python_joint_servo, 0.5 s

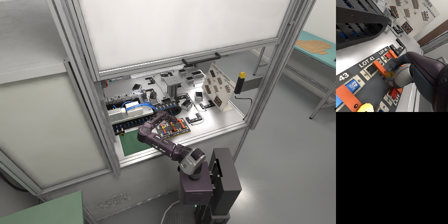R joints 99 25 96 101 -115 -46 33, 136 -611 64, 0 -1 -100, -85 -52 0, 15, tips 10 25 104, 20 50 105, 7 56 106, -9 36 47, -18 35 42. Torso joints 602. Base. Camera 200 480 1252, -2 -72 -69, -100 3 0
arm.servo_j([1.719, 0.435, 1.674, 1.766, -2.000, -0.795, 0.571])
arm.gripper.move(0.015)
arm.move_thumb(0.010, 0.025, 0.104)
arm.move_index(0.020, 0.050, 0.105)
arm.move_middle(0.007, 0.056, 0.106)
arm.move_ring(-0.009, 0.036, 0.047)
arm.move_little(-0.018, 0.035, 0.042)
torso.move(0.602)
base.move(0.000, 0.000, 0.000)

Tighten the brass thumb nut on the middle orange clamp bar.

arm.servo_j([1.717, 0.438, 1.675, 1.762, -1.996, -0.794, 0.563])
arm.gripper.move(0.000)
arm.move_thumb(0.024, 0.055, 0.090)
arm.move_index(0.017, 0.037, 0.100)
arm.move_middle(0.004, 0.036, 0.096)
arm.move_little(-0.018, 0.035, 0.043)
